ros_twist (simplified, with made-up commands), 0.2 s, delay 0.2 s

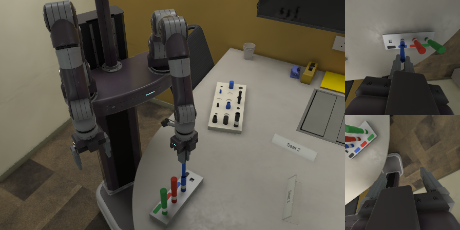R 342 -264 318, 0 0 -100, 0 -100 0, 94. L 443 41 227, 0 -2 -100, 15 -99 1, 13. Base. Camera 1148 -443 1184, -64 40 -65, 54 84 -1

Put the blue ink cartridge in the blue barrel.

right_twist: {linear: {x: 0.000, y: 0.000, z: 0.000}, angular: {x: 0.00, y: 0.00, z: 0.00}}
right_gripper: {position: 0.094}
left_twist: {linear: {x: -0.002, y: -0.002, z: -0.027}, angular: {x: 0.00, y: 0.00, z: 0.00}}
left_gripper: {position: 0.000}
cmd_vel: {linear: {x: 0.000, y: 0.000}, angular: {z: 0.00}}
